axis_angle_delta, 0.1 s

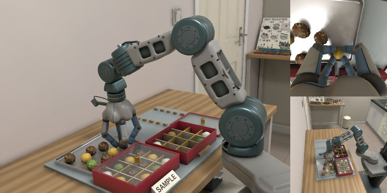R 599 -47 40, 2 -10 -99, -61 -79 7, 28, tips 0 -24 157, 23 0 157, 0 23 157, -23 0 157. Base. Camera -88 697 520, 59 -75 -30, -80 -60 -5

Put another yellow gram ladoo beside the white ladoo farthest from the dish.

position: 0.0 0.0 1.0; gripper: 1.3; thumb: 0.0 0.5 -0.2; index: -0.8 0.0 -0.3; middle: 0.0 -0.9 -0.4; ring: 0.8 0.0 -0.3
base: 0.0 0.0 0.0
